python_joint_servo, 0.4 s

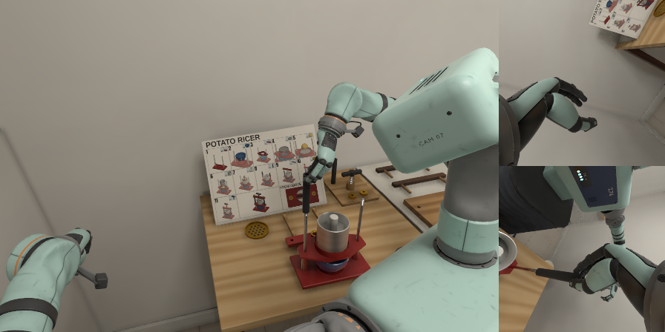R joints 79 61 -42 112 -81 87 75, 399 -69 329, 35 38 -86, -76 65 -2, 10, tips 13 25 105, 18 47 106, 4 49 105. L joints 14 93 0 106 94 -47 5, 521 442 271, 40 17 -90, -84 47 -28, 34, tips 12 -16 104, 18 -63 105, 4 -63 105. Torso joints 260. Base. Camera -83 376 745, 75 -44 -50, -54 -84 -7
right.servo_j([1.379, 1.065, -0.733, 1.962, -1.415, 1.526, 1.306])
right.gripper.move(0.010)
right.move_thumb(0.013, 0.025, 0.105)
right.move_index(0.018, 0.047, 0.106)
right.move_middle(0.004, 0.049, 0.105)
left.servo_j([0.244, 1.620, 0.004, 1.852, 1.636, -0.827, 0.084])
left.gripper.move(0.034)
left.move_thumb(0.012, -0.016, 0.104)
left.move_index(0.018, -0.063, 0.105)
left.move_middle(0.004, -0.063, 0.105)
torso.move(0.260)
base.move(0.000, 0.000, 0.000)

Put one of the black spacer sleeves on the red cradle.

right.servo_j([1.350, 1.065, -0.741, 1.973, -1.419, 1.509, 1.301])
right.gripper.move(0.000)
right.move_thumb(0.014, 0.037, 0.101)
right.move_index(0.017, 0.039, 0.103)
right.move_middle(0.004, 0.045, 0.103)
left.servo_j([0.245, 1.620, 0.003, 1.852, 1.635, -0.827, 0.085])
left.move_middle(0.004, -0.062, 0.105)
